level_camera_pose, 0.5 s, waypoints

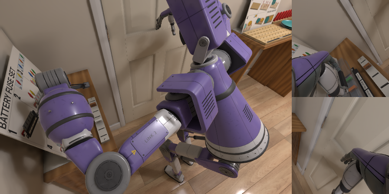R 115 366 845, 0 100 0, -77 0 63, 96, tips 15 -12 123, 21 106 124, 4 106 125, -13 107 122. L -319 467 383, -14 99 -7, 45 0 -89, 29, tips 15 -16 124, 15 -75 125, 6 -45 63, -10 -42 56. Base. Camera 588, 0 75 66, 100 0 0
R529592461500600500423500563096t500500500i500500500m500500500r500500500 L420617346486599493545500411029t500500500i500500500m500500500r500500500 B500500500

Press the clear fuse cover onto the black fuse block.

L424618336487599493545500411015t501486498i502514498
